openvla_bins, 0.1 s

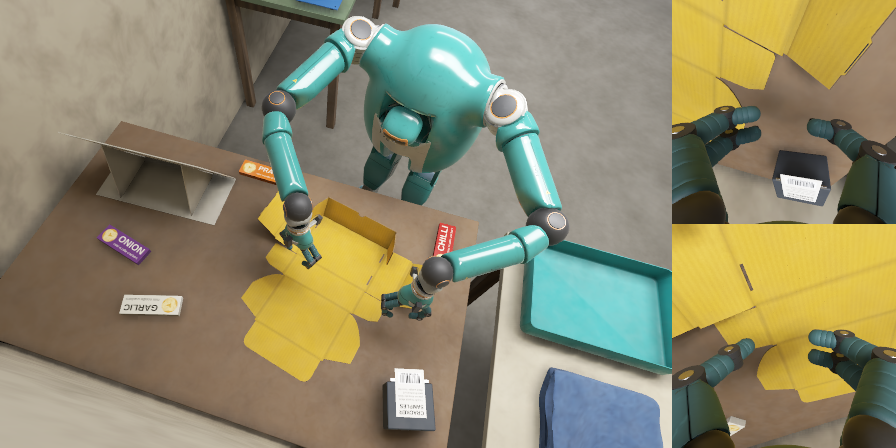R -109 92 1152, -6 57 82, 73 58 -35, 56, tips 0 -41 140, 12 32 132, -12 32 132. L 178 253 1084, -25 60 76, 96 24 12, 46, tips 0 32 130, 12 -31 131, -12 -31 130. Base. Camera 1146, 5 -47 -88

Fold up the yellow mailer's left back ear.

116 129 129 123 133 139 88 128 132 128 128 127 129 128 127 128 118 131 131 129 124 116 92 128 128 128 128 128 128 128 128 128 128 128 128
